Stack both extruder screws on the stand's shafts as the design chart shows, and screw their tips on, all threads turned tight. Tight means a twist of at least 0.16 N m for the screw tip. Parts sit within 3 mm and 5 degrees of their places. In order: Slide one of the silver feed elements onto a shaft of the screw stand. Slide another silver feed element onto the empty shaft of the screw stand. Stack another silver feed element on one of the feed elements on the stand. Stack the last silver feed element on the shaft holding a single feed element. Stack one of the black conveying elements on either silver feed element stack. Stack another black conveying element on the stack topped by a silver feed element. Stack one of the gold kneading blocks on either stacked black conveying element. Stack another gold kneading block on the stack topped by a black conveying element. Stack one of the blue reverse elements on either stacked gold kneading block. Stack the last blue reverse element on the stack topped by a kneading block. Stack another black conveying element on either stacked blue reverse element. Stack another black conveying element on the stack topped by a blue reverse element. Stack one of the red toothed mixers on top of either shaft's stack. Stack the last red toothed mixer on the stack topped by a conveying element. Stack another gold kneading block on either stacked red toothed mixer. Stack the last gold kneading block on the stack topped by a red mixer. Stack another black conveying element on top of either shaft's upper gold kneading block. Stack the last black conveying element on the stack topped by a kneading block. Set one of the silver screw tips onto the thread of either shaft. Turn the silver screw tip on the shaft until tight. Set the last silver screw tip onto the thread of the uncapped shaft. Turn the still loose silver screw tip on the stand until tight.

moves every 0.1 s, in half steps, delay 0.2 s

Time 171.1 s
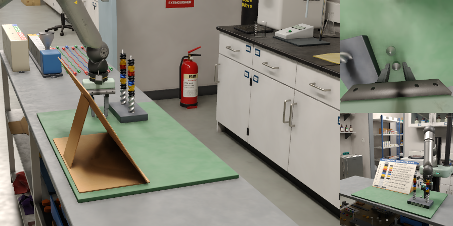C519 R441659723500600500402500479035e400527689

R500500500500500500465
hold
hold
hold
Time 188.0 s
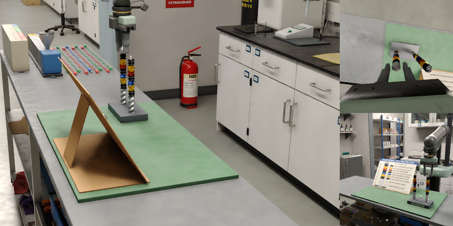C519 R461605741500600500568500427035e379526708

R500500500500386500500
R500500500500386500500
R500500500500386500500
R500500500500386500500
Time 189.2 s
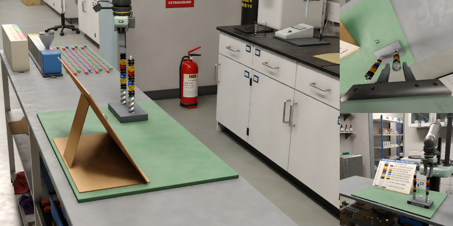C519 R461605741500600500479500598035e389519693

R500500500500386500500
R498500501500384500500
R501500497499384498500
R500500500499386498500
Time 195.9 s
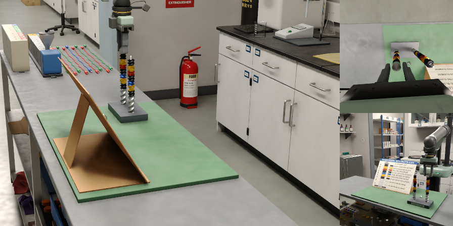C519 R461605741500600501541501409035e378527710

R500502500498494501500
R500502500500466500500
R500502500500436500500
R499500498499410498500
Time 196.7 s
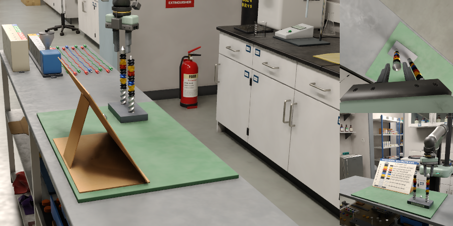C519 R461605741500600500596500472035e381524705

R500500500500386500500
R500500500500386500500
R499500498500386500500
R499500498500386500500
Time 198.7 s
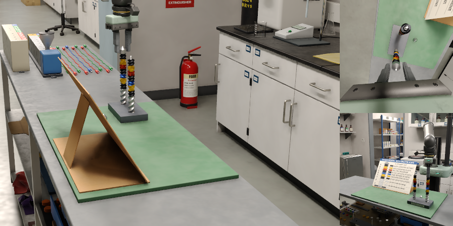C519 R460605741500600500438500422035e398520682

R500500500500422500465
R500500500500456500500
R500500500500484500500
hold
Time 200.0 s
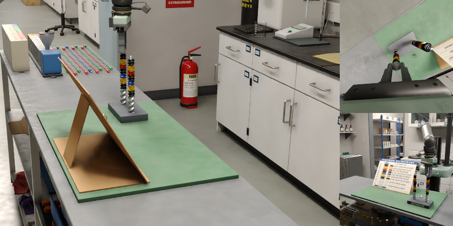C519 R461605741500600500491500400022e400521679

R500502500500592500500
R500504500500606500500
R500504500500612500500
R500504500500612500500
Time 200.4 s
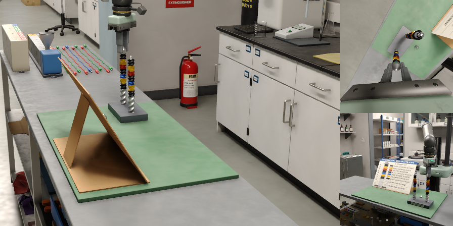C519 R461605741500600500433500426022e398520682

R499504498500614500500
R499502498500614500500
R499504498500614500500
R499504498500614500500
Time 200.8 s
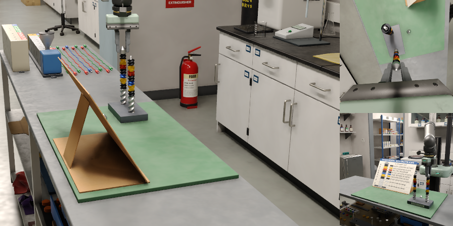C519 R461605741500600500400500502022e394519686

R499504498498614501500
R499504498498614501500
R499504498500614500500
R499502498500612500500
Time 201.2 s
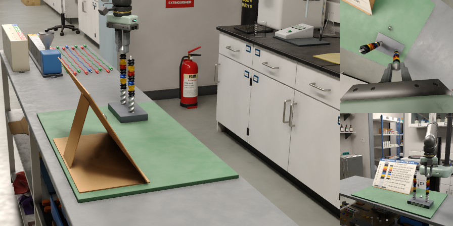C519 R461605741500600500437500578022e390519691

R499502498500612500500
R499502498500614500500e481508529
R499502498500614500500
R500502500500614500500
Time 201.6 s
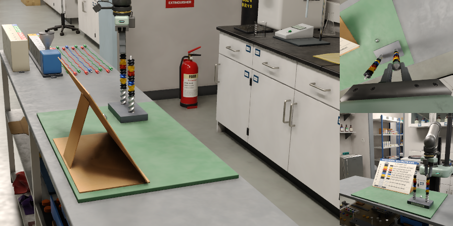C519 R461605741501600500517500598022e387520696

R500502500500614500500
R500502500500614500500
R500502500500614500500
R500502500500612500500
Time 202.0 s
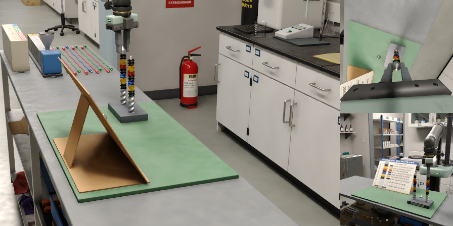C519 R461605741500600500586500551022e383522701

R500502500500614500500
R500502500500614500500
R500502500500614500500
R500502500500610500500
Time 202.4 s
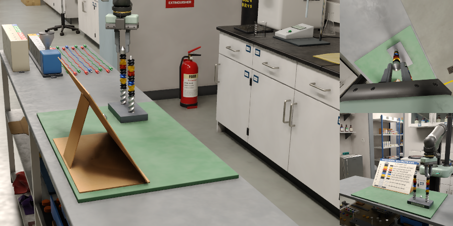C519 R461605741500600500595500468022e380524705

R500502500500598500500e485516523
R500502500500578500500
R500502500500546500500
hold
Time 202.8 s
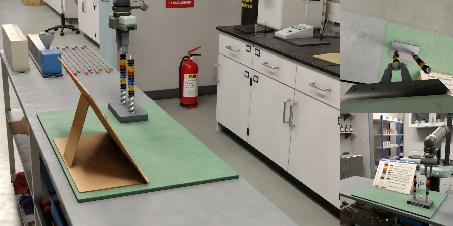C519 R461605741500600500549500413022e378527710

hold
hold
R500502500500502500513
hold
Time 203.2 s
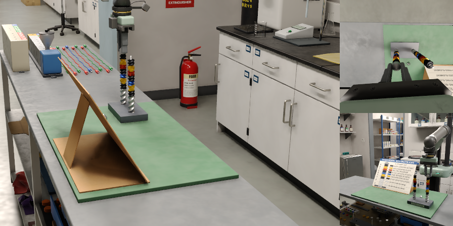C519 R461605741500600500543500410022e378527710

hold
hold
R500500500500484500500
R500500500500458500500
R500500500500432500500
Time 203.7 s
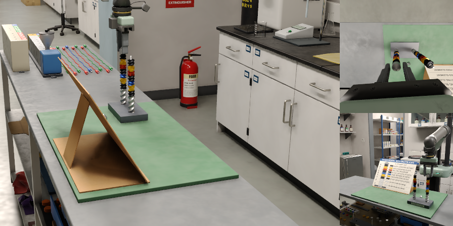C519 R461605741500600500543500410035e378528710

R500500500500412500500
R500500500500402500500
R499500498500400500500
R500500500500408500500
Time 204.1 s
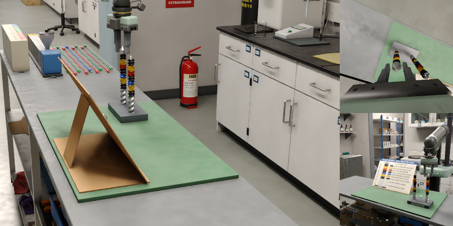C519 R461606741500600500585500447035e380525707

R500498500500422500500
R500500500500446500465
R500500500500474500500
hold
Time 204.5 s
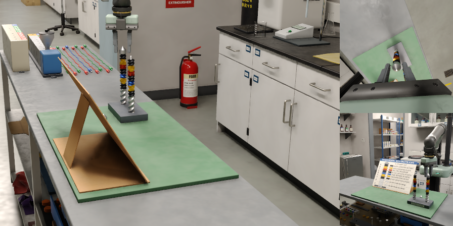C519 R460605741500600500600500508035e382523703

hold
hold
hold
R500500500500528500500
R500500500500560500500
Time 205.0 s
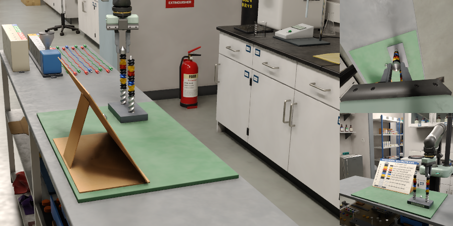C519 R461606741500600500599500515023e382523703

R500500500500582500500
R500500500500592500500
R500500500500598500500e484514524
R500500500500598500500
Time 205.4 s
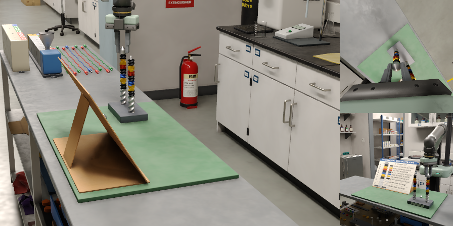C519 R461605741500600500595500468023e381524705

R500500500499586498500
R500500500500570500500
R500500500500542500500
hold
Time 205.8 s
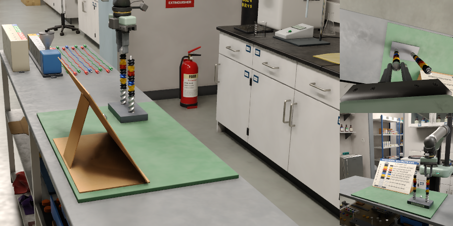C519 R461605741500600500550500413023e378527710

hold
R500500500500500500512
hold
hold
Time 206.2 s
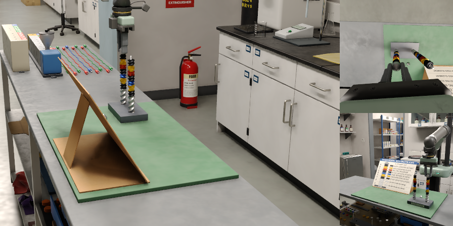C519 R461605741500600500545500411028e378527710

hold
R497502499500498500500
R486510491500482500500
R473520481500464500500
R461534468500442500500
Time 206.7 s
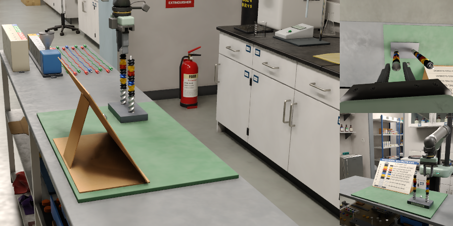C519 R460606741500600500545500411035e378527710

R458548459500424500500
R458558454500414500500
R464562452500410500500
R472568451500408500500
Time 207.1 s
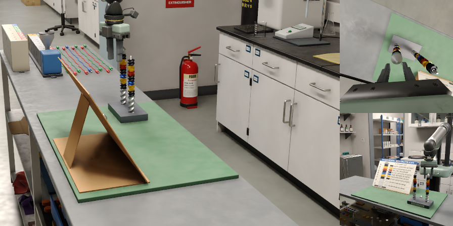C519 R452615733500600500582500443035e373519706

R478572451500408500500
R486574454500408500500
R491576456500410500500
R495574461500414500500
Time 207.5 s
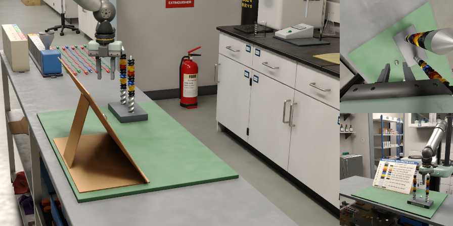C519 R446630723500600500600500509035e379516699

R499568466500422500500
R502554473500438500500
R502538482500458500500
R501518491500478500500
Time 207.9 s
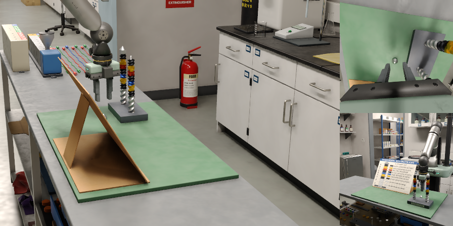C519 R445646715500600500576500565035e389520694

hold
R500500500
hold
R500502500
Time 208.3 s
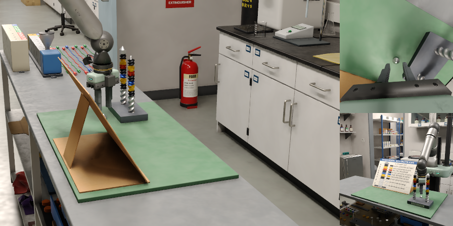C519 R446649713500600500566500575035e391521693

R500510500
R499522498
R499534498
R500538500
R500532500
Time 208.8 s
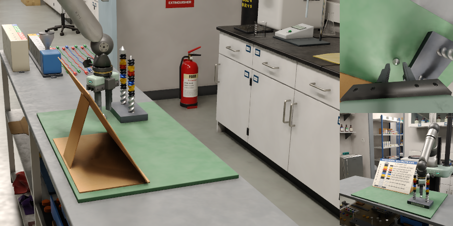C519 R445654713500600500566500575035e393524694

R500526500
R500516500
R500508500
hold
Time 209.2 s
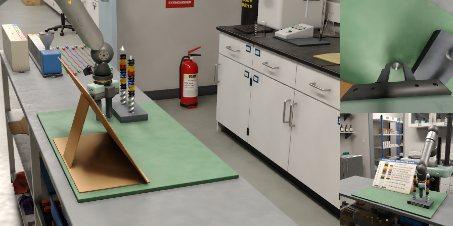C519 R445660713500600500566500575035e395528695

hold
R500500500500500500465
hold
hold
hold
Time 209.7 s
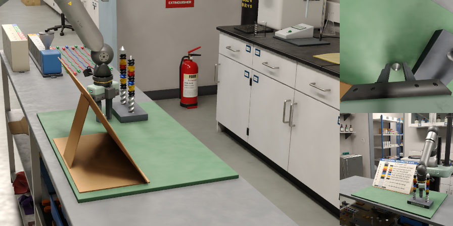C519 R445660713500600500566500575023e395528695

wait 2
R500482500500498500500
R500458500500492500500
R499430503500478500500
R501412504500458500500
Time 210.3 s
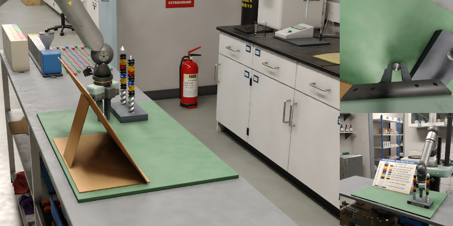C519 R446658713500600500565500576022e395527695

R502406506498434501500
R504410505498418501500
R507422506500410500500
R508432503500408500500
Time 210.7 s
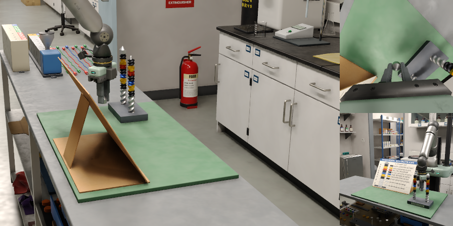C519 R446638714500600500531500595022e388513686

R509442505500408500500
R509450507500408500500
R509454505500410500500
R510456504500408500500
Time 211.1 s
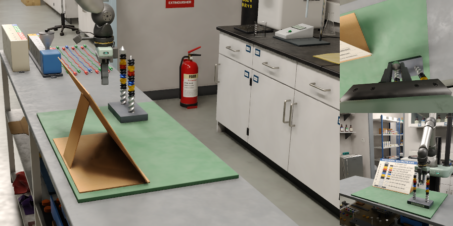C519 R447624715500600500463500593022e387508677

R510460504500408500500
R513464506500408500500
R515464505500408500500
R515466505500408500500
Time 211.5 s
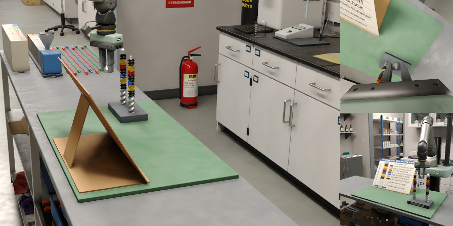C519 R449616716500600500416500555022e388506672

R517468504500408500500
R517468504500408500500
R518470502500408500500
R520472503499408498500
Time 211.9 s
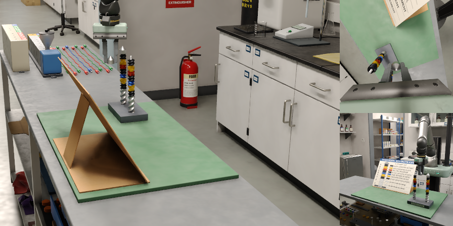C519 R453607717500600500402500479022e392506665

R523474504500408500500e515508488
R522474502500408500500e516510487
R522476502500408500500
R526476500500408500500
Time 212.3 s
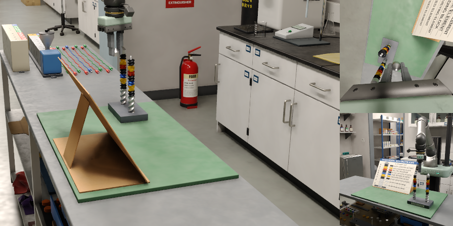C519 R458601717500600500439500421022e395508662

R529478502500408500500
R529478502500410500500
R529480502500414500500
R528484500500422500500
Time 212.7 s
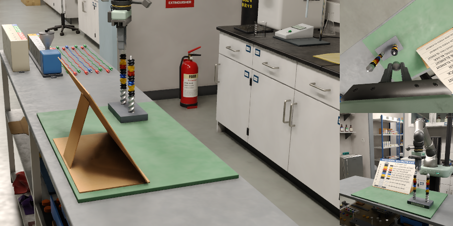C519 R463596718500600500504500400022e400512658

R522488500500438500500
R515490500500458500500
R509494501502478499500
hold
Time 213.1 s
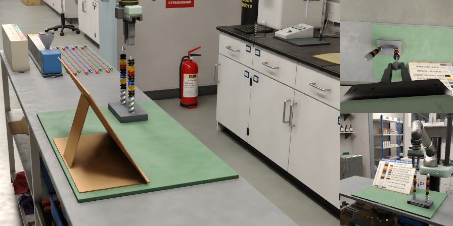C519 R468593718500600500551500414022e404515657

hold
hold
R497520499
R495540498
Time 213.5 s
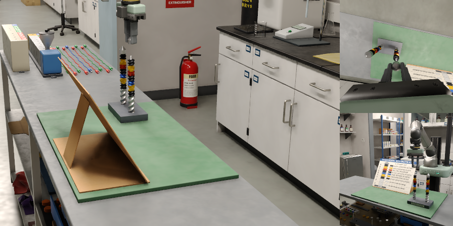C519 R469592718500600501559500419022e405516656

R497544499
R500534500
R500526500
R500518500
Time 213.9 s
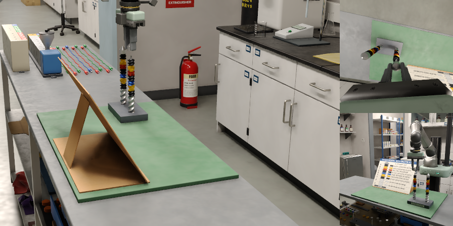C519 R469599718500600500559500419022e406517656

R500516500
R500516500
R500510500
hold
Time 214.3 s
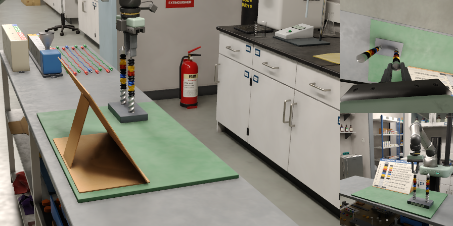C519 R469604718500600501559500419022e407519656

hold
R500500500500532500500
R500500500500568500500
R500502500500592500500
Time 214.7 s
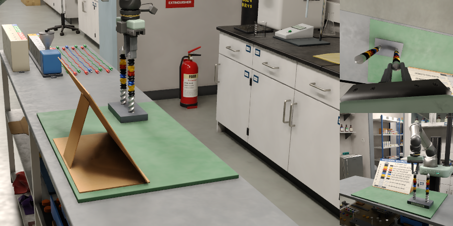C519 R469605718500600501557500418022e407519657

R500502500500606500500
R500502500500612500500
R500502500500614500500
R502502499500614500500
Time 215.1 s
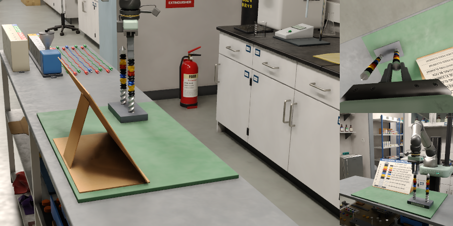C519 R469605718500600500488500401022e404516662

R502502499500614500500
R502502499500616500500
R499502498500614500500
R499502498500614500500
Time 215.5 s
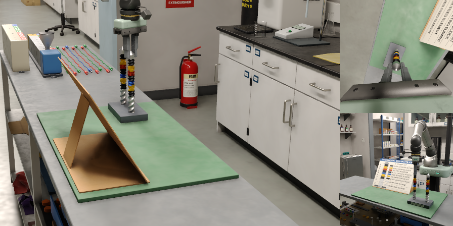C519 R469605718500600500417500445022e400515668

R499502498500614500500
R499502498500616500500
R499502498500616500500
R499502498500614500500
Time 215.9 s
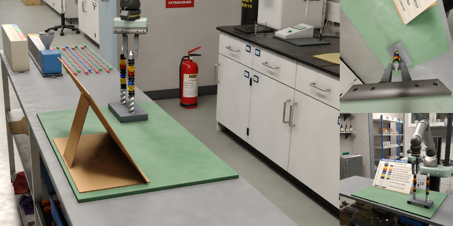C519 R469605718500600500404500528022e397514673

R499502498500614500500
R499502498500614500500
R499502498500614500500
R497502499500614500500
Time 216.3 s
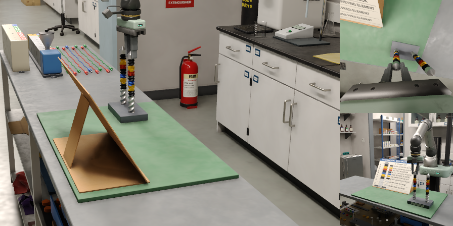C519 R470605718500600500460500592022e394514679

R497502499500614500500
R497502499500614500500
R497502499500614500500
R498502501502614499500
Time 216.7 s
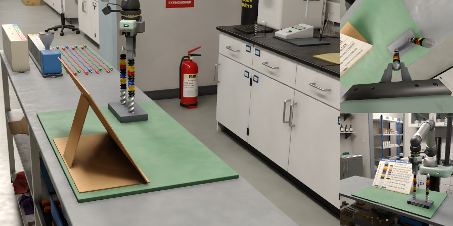C519 R470605718500600500544500590022e391515684

R498502501502614499500
R498502501500614500500
R498502501500614500500
R498502501500614500500
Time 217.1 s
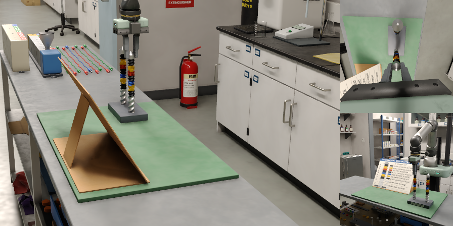C519 R469605718500600500597500525022e389516690

R500502500500614500500
R500502500500614500500
R500502500500612500500
R500502500500598500500
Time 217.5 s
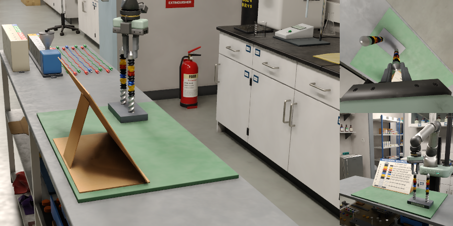C519 R469605718500600500582500442022e386518695

R500502500500580500500e488520530
R500502500500546500500
hold
R502502499500502500500
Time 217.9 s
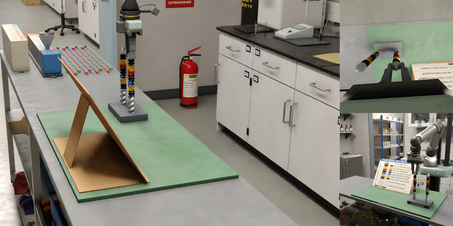C519 R469605718500600500528500404022e383522701

hold
hold
R500502500500500500513
hold
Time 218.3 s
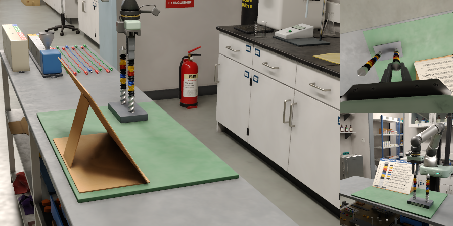C519 R469605718500600500525500403022e383522701

hold
hold
R502500499500494500500
R502498499500466500500
